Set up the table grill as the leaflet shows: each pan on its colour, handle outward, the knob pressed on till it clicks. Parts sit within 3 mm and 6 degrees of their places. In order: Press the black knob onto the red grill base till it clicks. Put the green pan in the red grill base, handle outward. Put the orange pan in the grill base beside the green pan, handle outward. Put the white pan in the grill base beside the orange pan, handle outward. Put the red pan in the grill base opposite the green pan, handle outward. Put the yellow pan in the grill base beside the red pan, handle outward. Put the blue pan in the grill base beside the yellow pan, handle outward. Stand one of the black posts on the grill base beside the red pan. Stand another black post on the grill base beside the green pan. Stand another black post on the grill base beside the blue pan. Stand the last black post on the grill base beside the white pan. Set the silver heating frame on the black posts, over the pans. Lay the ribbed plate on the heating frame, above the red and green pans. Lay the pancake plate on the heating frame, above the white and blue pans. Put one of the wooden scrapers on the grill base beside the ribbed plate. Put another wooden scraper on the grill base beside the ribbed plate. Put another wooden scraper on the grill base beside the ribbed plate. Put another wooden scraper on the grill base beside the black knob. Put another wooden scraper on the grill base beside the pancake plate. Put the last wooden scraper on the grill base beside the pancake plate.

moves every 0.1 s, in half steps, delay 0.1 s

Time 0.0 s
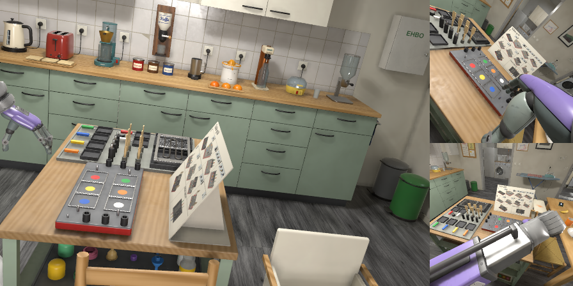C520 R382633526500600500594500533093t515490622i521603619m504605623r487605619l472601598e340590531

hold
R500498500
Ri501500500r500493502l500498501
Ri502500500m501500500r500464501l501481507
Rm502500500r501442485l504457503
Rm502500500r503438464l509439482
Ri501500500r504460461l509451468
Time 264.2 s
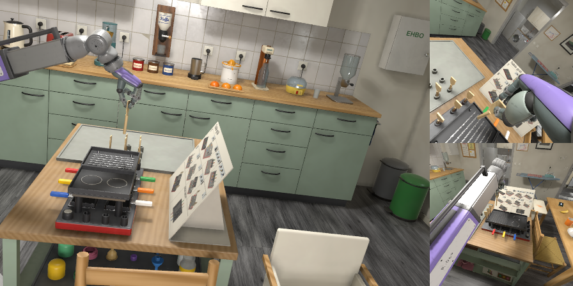C520 R440608588500600500595500531001t515540622i523560622m506552623r492529565l483532558e391567578

R486498390498494501500
R486498390500494500500
R486500390500494500500
R485500388498494501500
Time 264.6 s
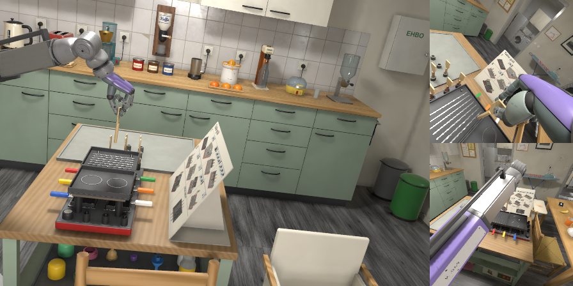C520 R437608564500600500594500535001t515540622i523560622m506552623r492528565l483532558e390567557

R486504390498494501500
R487510391500494500500
R486516393500494500500
R487528394499494498500
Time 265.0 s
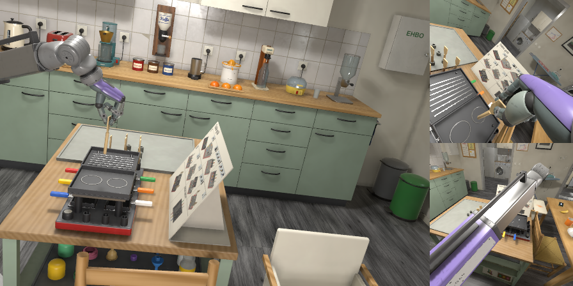C520 R435609541500600501592500539001t515540622i523560622m506552623r492528565l483532558e389568536

R487540400497494500500
R487560413498496501500
R489574427500496500500
R493584450
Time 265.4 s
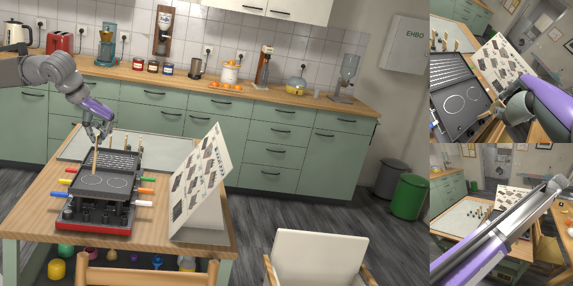C520 R432618519500600500590500543001t515540622i523560622m506552623r492528565l483532558e389575516

R495586467
R498572486
R497550497
R497524500t498507497r499501498
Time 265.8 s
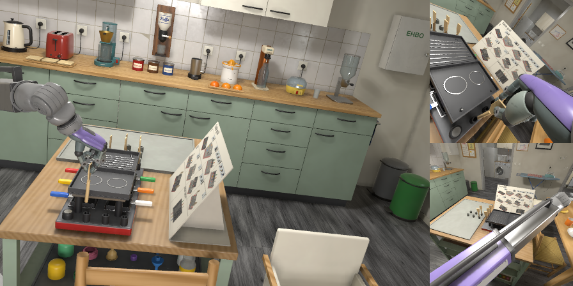C520 R432636511500600501590500544001t515540622i523560622m506552623r492528565l483532558e388591509

R497508500
hold
hold
hold
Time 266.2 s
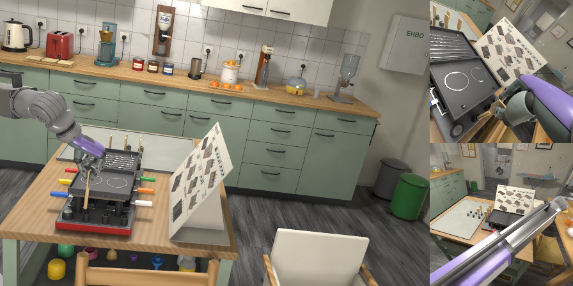C520 R431639511500600500590500544001t515540622i523560622m506552623r492529565l483532557e388594509

hold
R498498504
R500498506
hold
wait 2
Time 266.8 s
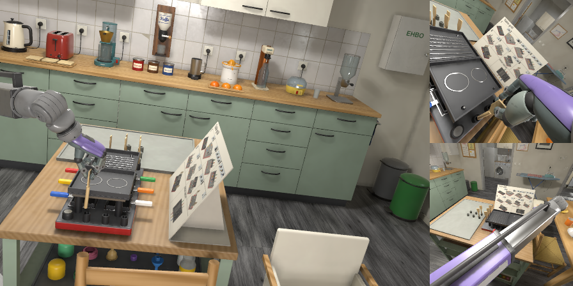C520 R432639512500600500590500544001t515540622i523560622m506552623r492529565l483532557e388594510

R497502503499490496500
R498506504499482493500
R498512504500486494500
R498516501
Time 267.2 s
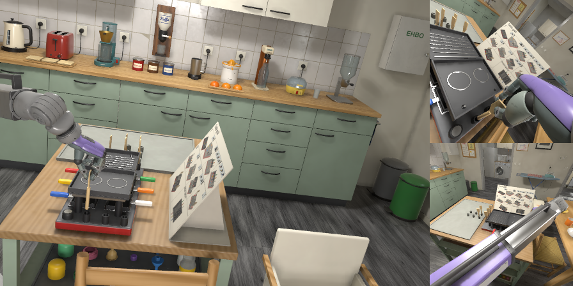C520 R432640512503600500586497551001t515540622i523560622m506552623r492529565l483532557e387595509

R497520500
R497522500
R498522501
R500522500
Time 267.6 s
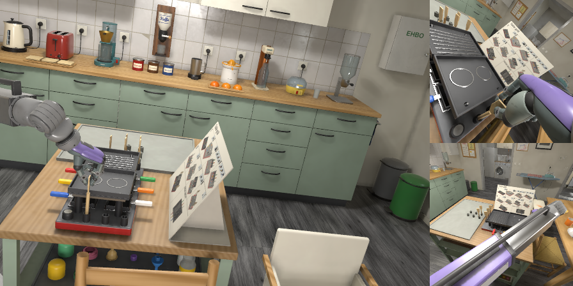C520 R431645512504600500585497552001t515540622i523560622m506552623r492529565l483532557e387599508

R500518500
R500516500
R498510501
R498506501
